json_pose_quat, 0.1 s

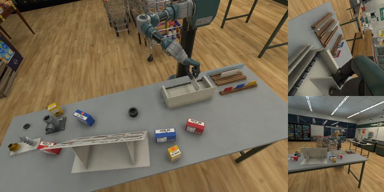R 578 -264 958, 50 1 -86, 0 100 1, 0, tips 15 39 124, 25 51 126, 6 53 125, -10 43 56, -22 42 51. Base. Camera 1157 -630 1603, -63 4 -78, 20 97 -11
{"arm": {"position": [0.578, -0.264, 0.958], "rotation": [0.261, 0.003, 0.965, 0.005], "gripper": 0.000, "thumb": [0.015, 0.039, 0.124], "index": [0.025, 0.051, 0.126], "middle": [0.006, 0.053, 0.125], "ring": [-0.010, 0.043, 0.056], "little": [-0.022, 0.042, 0.051]}, "base": [0.000, 0.000, 0.000]}

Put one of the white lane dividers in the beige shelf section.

{"arm": {"position": [0.579, -0.263, 0.956], "rotation": [0.263, 0.007, 0.965, 0.019], "thumb": [0.018, 0.053, 0.119], "index": [0.021, 0.043, 0.122], "middle": [0.005, 0.046, 0.122], "ring": [-0.011, 0.043, 0.056], "little": [-0.021, 0.041, 0.051]}}
